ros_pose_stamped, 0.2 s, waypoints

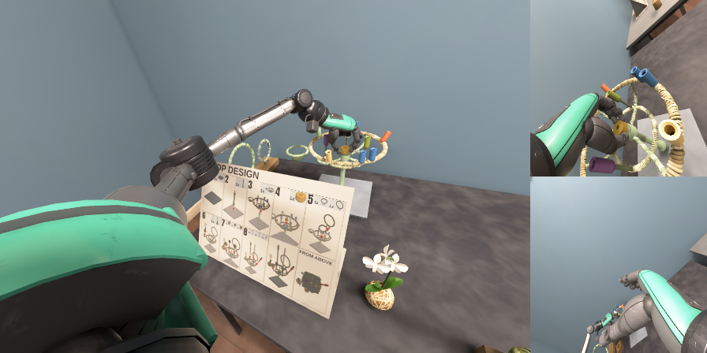R 471 -223 535, 12 99 4, 99 -12 -5, 96, tips 15 -12 123, 21 106 124, 4 106 125, -13 107 122, -28 104 102. L 680 331 204, 26 -3 -97, -66 73 -20, 21, tips 16 -28 124, 24 -62 124, 6 -66 126, -10 -43 56, -22 -41 51. Base. Head 48 28. Camera 152 68 522, 48 66 -57, 73 -67 -15
right_pose: {position: {x: 0.4712, y: -0.2228, z: 0.5349}, orientation: {x: -0.530, y: -0.446, z: -0.528, w: 0.492}}
right_gripper: {position: 0.0960}
right_thumb: {thumb_x: 0.0150, thumb_y: -0.0120, thumb_z: 0.1231}
right_index: {index_x: 0.0211, index_y: 0.1056, index_z: 0.1242}
right_middle: {middle_x: 0.0040, middle_y: 0.1063, middle_z: 0.1253}
right_ring: {ring_x: -0.0125, ring_y: 0.1067, ring_z: 0.1216}
right_little: {little_x: -0.0281, little_y: 0.1044, little_z: 0.1022}
left_pose: {position: {x: 0.6804, y: 0.3314, z: 0.2036}, orientation: {x: -0.365, y: 0.922, z: -0.064, w: 0.114}}
left_gripper: {position: 0.0209}
left_thumb: {thumb_x: 0.0160, thumb_y: -0.0281, thumb_z: 0.1243}
left_index: {index_x: 0.0237, index_y: -0.0623, index_z: 0.1244}
left_middle: {middle_x: 0.0061, middle_y: -0.0657, middle_z: 0.1256}
left_ring: {ring_x: -0.0100, ring_y: -0.0434, ring_z: 0.0557}
left_little: {little_x: -0.0216, little_y: -0.0414, little_z: 0.0509}
base: {forward: 0.0000, left: 0.0000, turn_left: 0.000}
head: {pan: 0.843, tilt: 0.481}

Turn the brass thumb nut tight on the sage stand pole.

right_pose: {position: {x: 0.4712, y: -0.2226, z: 0.5349}, orientation: {x: -0.530, y: -0.446, z: -0.528, w: 0.492}}
left_pose: {position: {x: 0.6808, y: 0.3314, z: 0.2037}, orientation: {x: -0.367, y: 0.921, z: -0.064, w: 0.114}}
left_gripper: {position: 0.0063}
left_thumb: {thumb_x: 0.0155, thumb_y: -0.0305, thumb_z: 0.1238}
left_index: {index_x: 0.0242, index_y: -0.0619, index_z: 0.1244}
left_middle: {middle_x: 0.0061, middle_y: -0.0642, middle_z: 0.1257}
left_ring: {ring_x: -0.0102, ring_y: -0.0437, ring_z: 0.0555}
left_little: {little_x: -0.0209, little_y: -0.0413, little_z: 0.0512}
base: {forward: 0.0001, left: 0.0000, turn_left: 0.000}
head: {pan: 0.842, tilt: 0.480}
